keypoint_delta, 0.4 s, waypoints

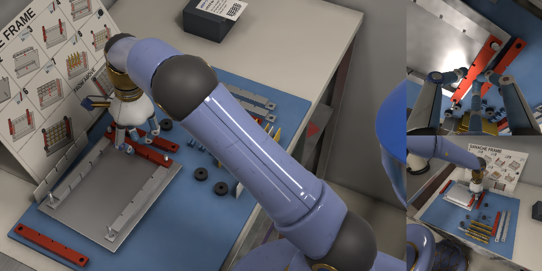R -163 1062 844, 0 100 -8, 53 6 85, 13, tips 0 -22 146, 7 9 142, -6 9 142. Base. Camera 1912, -1 78 63, 100 2 0

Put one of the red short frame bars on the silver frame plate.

R499502499508502511494500488t500517492i493491494m507490495 B500500500
